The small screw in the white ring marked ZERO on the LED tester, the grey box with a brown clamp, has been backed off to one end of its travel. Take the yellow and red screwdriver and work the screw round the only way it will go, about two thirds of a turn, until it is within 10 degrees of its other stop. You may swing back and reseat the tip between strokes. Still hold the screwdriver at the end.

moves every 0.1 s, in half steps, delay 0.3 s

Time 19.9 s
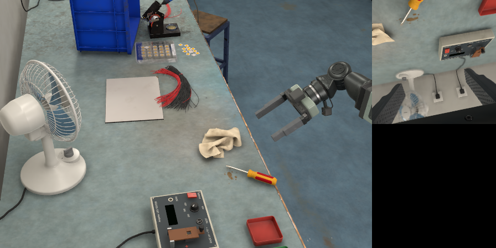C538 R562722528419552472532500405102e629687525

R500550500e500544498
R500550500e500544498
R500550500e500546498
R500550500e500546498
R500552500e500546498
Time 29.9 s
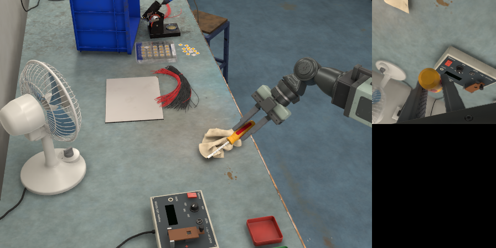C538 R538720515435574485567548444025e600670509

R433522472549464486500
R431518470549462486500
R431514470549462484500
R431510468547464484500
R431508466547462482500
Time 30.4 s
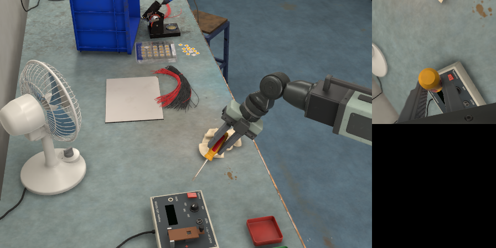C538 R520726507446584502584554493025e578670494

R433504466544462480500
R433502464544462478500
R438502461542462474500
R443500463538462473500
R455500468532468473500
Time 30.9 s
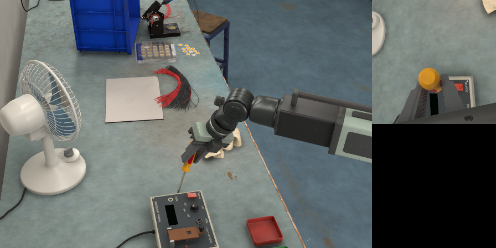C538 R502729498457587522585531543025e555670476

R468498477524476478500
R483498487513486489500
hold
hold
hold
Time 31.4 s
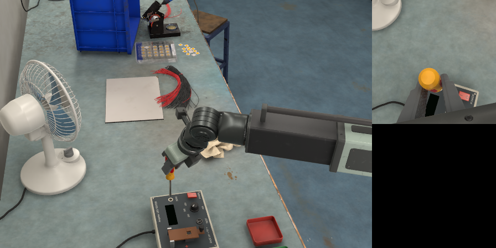C538 R492729491467587536574500568025e538670463

R500506500e498506500
R500514500e498514500
R500514500e498514500
hold
hold
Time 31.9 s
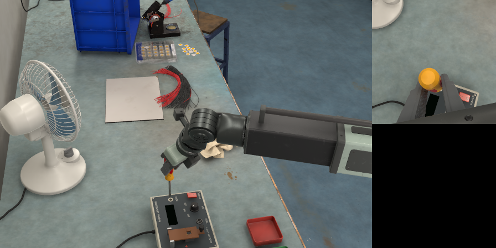C538 R492730491467587535573500568025e539671463

R502500500500502498500
R504500502
hold
hold
hold
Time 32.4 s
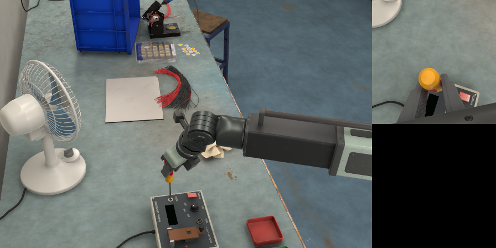C538 R492731491468588536574500567025e538672463

hold
R500500500
R500502500
R500504500
R502506500
R502508500
R500508500
R500508500
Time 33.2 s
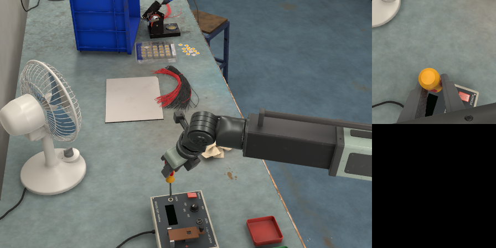C538 R492732491468588536574500567025e538673463

R500508500
R500508500
R500508500
R500500500
hold
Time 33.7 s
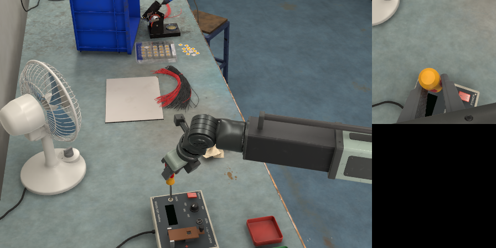C538 R492734491468588536574500567025e538675463

hold
hold
hold
hold
R500498500
R500496500
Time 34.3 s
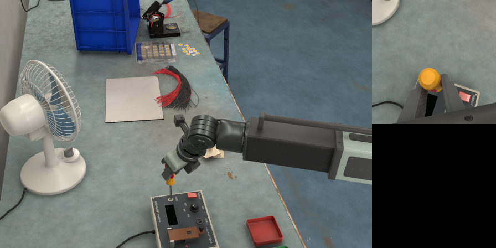C538 R492734491468588536574500567025e538675463

R500494500
hold
hold
hold
R498500500
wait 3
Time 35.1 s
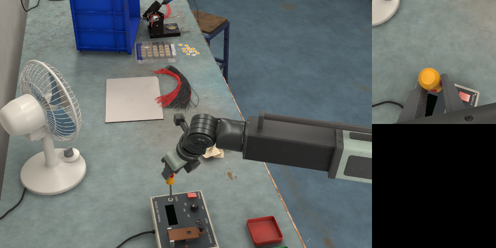C538 R492733491468588536574500567025e538675463

R500500500
R500502500
R500504500
R500506500
R500508500
R500508500
hold
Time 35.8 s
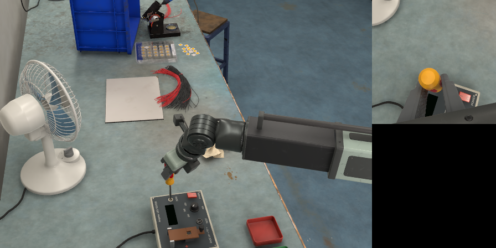C538 R492734491468588536574500567025e538675463

R498500500
hold
hold
R500500500
hold
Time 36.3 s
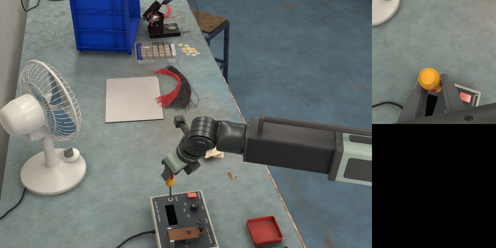C538 R492735491468588536574500567025e538676463

R500500500500504500500
R500500502500512500500
R500500502498522500500
R500500502498530500500
R500502502498534500500
R500502502498536500500
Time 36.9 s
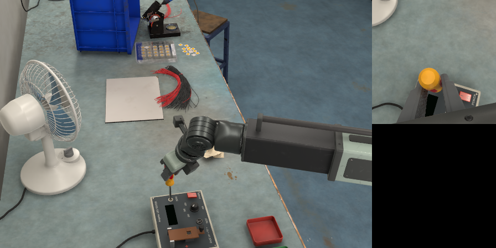C538 R492735491470588538578500563025e536676462

R500500502500536500500
R500500500500538500500
R500502500498534502500
R500502502498528502500
R500502500498520500500
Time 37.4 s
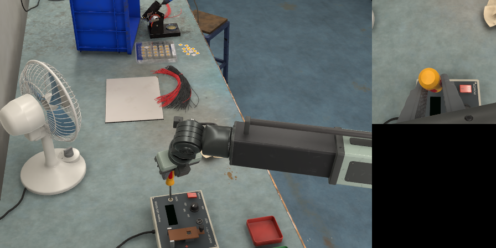C538 R492735492483588545593500536025e527676458

R500502500500510500500
hold
hold
hold
R498498500
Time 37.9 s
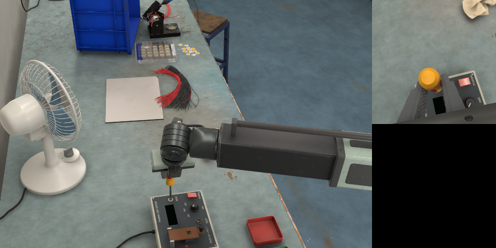C538 R493735492492588547598500518025e523676457

R498488500e500486502
R500474500e500474502
R502472500e502472502
R500484500e500484502
hold
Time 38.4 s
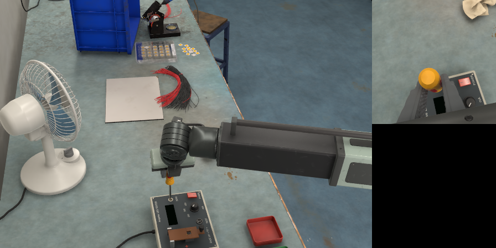C538 R492732492492588547598500518025e523673457

hold
hold
hold
R500498500500486500500
R500498500500468500500
R500500500500454500500
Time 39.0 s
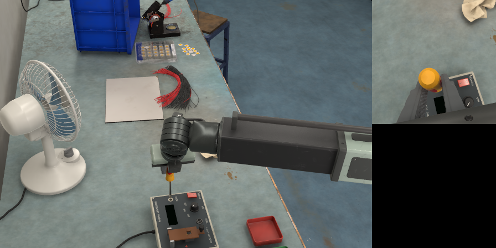C538 R492730492492588547598500518025e523671457

R500500498500444500500
R500500498500440500500
R500500498500438500500
R498500500500438500500
R498500500500438500500
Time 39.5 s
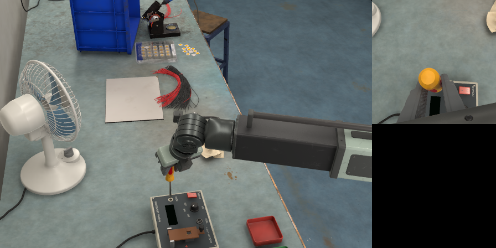C538 R492730492473588539583500556025e535671461

R500500498498440500500
R500500498498438500500
R500498498500438500500
R500500498500438500500
R500500498500440500500
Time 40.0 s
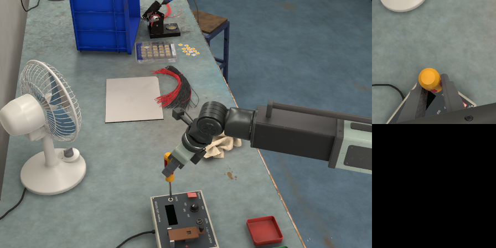C538 R492730491456588518540500592025e545671473

R500500498500440500500
R502500498500438500500
R502500498500438500500
R502500498500438500500
R502500498500438500500
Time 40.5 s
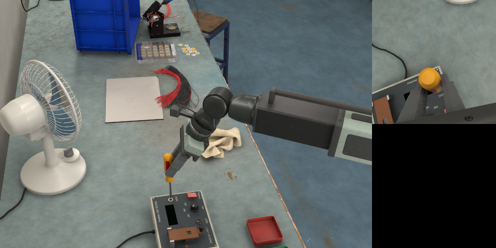C538 R492730491453588493485500599025e547671487

R502500498500438500500
R500500500500440500500
R502500498500438498500
R502500500500438498500
R502500500500440500500
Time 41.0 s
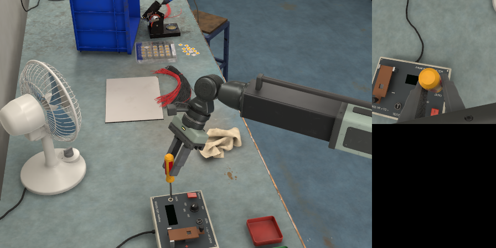C538 R492730490464588469434500575025e539671501

R502500500500440500500
R502500498500440500500
R502500498500440500500
R502498500500438500500
R502498500500440498500
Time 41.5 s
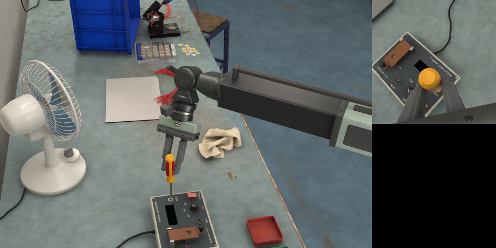C538 R493730490486588454404500528025e524671510

R500500500500450498500
R502500500500462500500
R502498500500476500500
hold
hold
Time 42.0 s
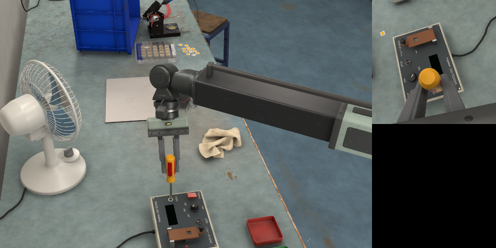C538 R493730490510588453402500480025e510671511

R500500500
hold
R498500500500504500500
hold
R498500500500504500500
hold
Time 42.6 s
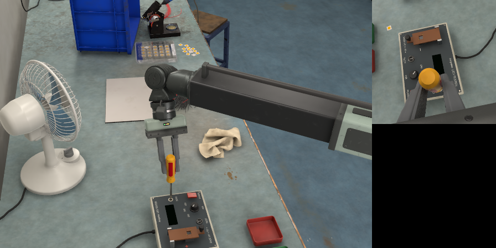C538 R493730490511588454403501477025e509671511

hold
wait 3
R500502500
R500506500
R500508500
R500508500
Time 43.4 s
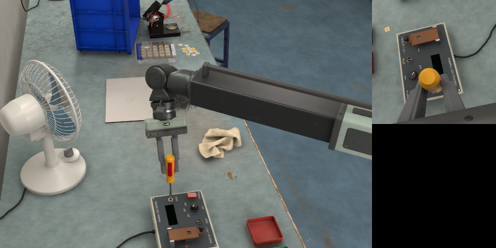C538 R493731490510588454402501479025e509672511

R500508500
R500508500
R500508500
R500508500
R500508500
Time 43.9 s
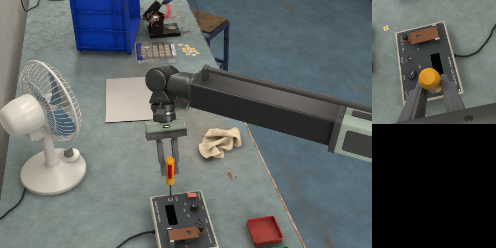C538 R493733490510588453402501479025e509674511

R500506500
R502506500
R500500500
hold
hold
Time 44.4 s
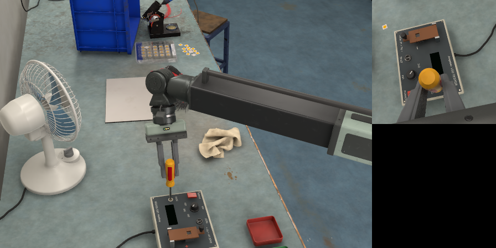C538 R493734490510588453402500479025e509676511

hold
hold
R500500500500510500500
R500500500500520500500
R500500498502530502500
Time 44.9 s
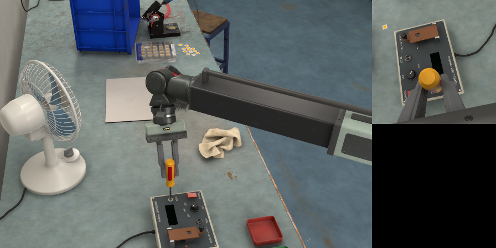C538 R493734490510588453402501479025e509676511

R500502498502536502500
R500502500502540500500
R498502500500540498500
R498502500500540498500
R498502500500540498500
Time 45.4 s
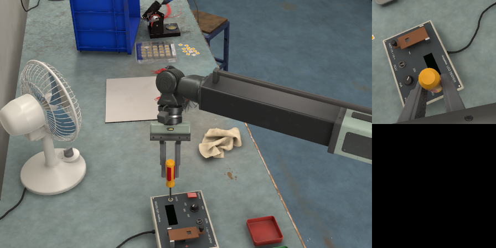C538 R493734489496588453400499507025e518676511

R498502500500540498500
R498502500500540498500
R498502502500540498500
R498502502500540498500
R498502502500540498500
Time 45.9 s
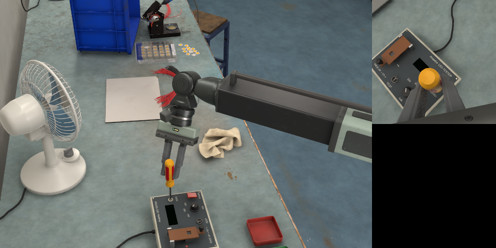C538 R492734489479588458409499542025e529676508

R498502500500540498500
R498502502500540498500
R498502502500540498500
R498502502500540498500
R498502502500540498500
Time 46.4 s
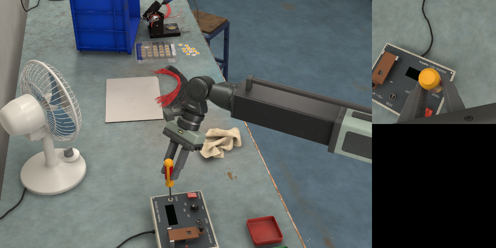C538 R492734490465588467431499572025e538676502

R498502502500540498500
R498502502500540498500
R498502502500540498500
R500502502500540498500
R500502502500540498500
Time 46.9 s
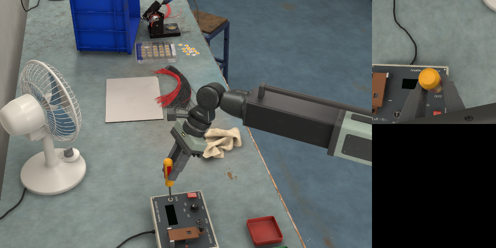C538 R491734490456588482461500592025e544676493

R498502502500540498500
R498502502500540498500
R500502502500540498500
R500502502500540498500
R500502502498540498500
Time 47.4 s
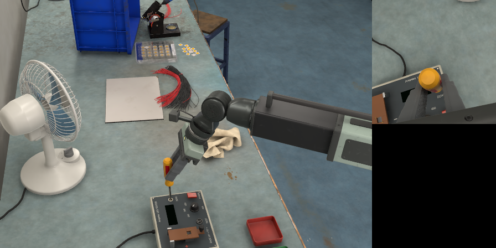C538 R491734491453588499497500600025e546676483

R500502502498540498500
R500502502498540498500
R500502502500540498500
R500502502498540498500
R500502502498540500500
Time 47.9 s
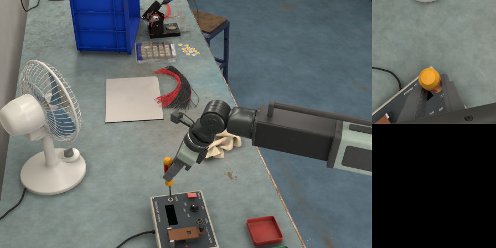C538 R491735491455588516534500594025e545676474

R500502502498540500500
R500502502498540500500
R500502502498540500500
R498502500500540500500
R498502500500540500500
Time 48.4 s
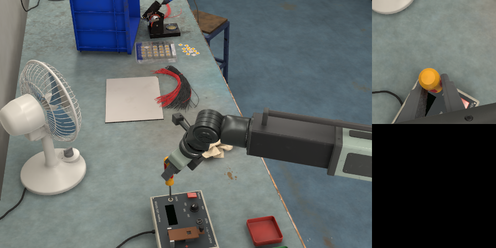C538 R492735492464588531565500576025e540676466

R500502502498540500500
R500502502498540500500
R500502502498540500500
R500502500498540500500
R500502500498540502500
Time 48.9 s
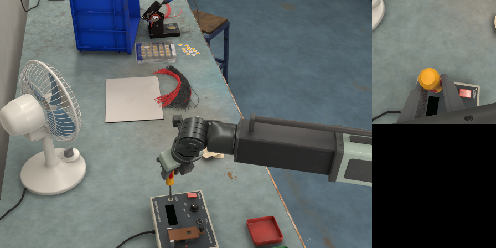C538 R492735492478588541588500548025e531676461

R500502500498542500500
R500502502498542500500
R500502502498540502500
R500502500498540502500
R498502500500540500500
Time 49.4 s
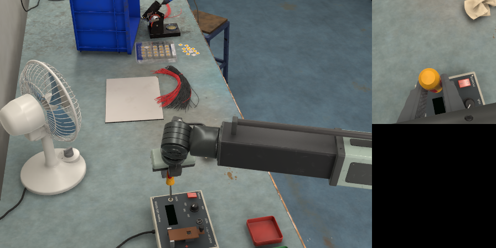C538 R493735492495588547599499513025e521676458

R498502500500540500500
R500502500498540502500
R500502500500534502500
R498502500500526502500
R498502500500514502500
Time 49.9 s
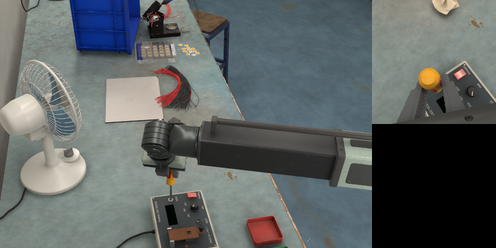C538 R493735492512588545597499476025e510676459

hold
hold
R498500502
R498492502e502490502
R498478502e502476502
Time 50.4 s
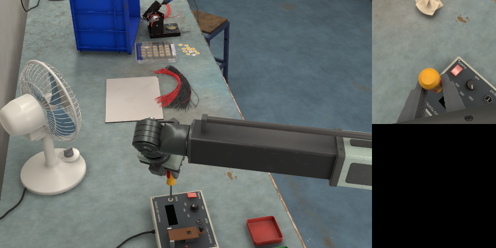C538 R493735492517588544593499465025e506676460

R500468500e500468502
R500474500e500474500
R500488500e498488500
hold
R500500500
hold
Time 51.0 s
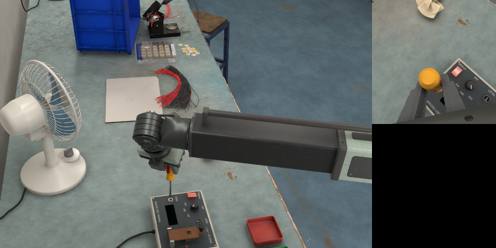C538 R493730492516588544594500465025e507670460

hold
hold
hold
hold
hold
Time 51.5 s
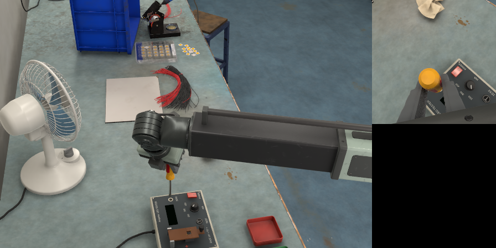C538 R493730493516588544594500465025e507670460

hold
hold
hold
hold
hold
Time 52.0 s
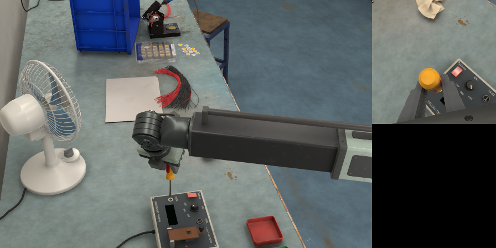C538 R493730493516588544594500465025e507670460

done
